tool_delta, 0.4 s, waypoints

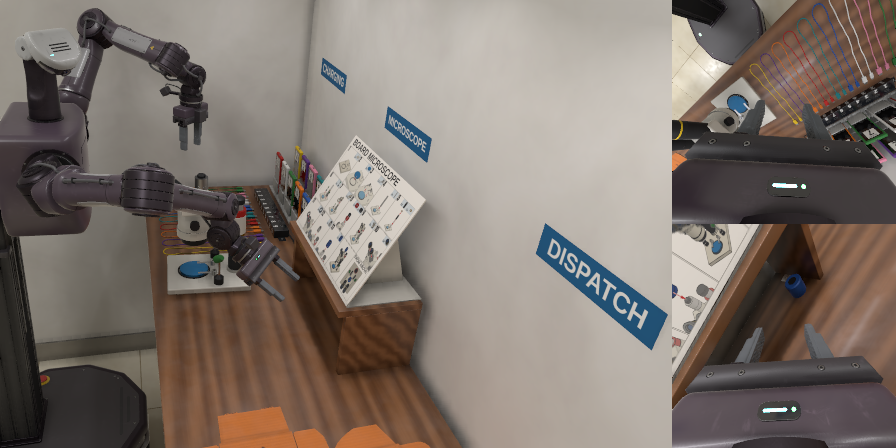R -34 808 1226, 81 56 -16, -46 45 -77, 58. L -375 616 1669, -1 100 0, 41 0 91, 54. Base. Camera 942, 5 45 89, 99 -11 0

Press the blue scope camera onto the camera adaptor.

R513535594509525453500 L500499499
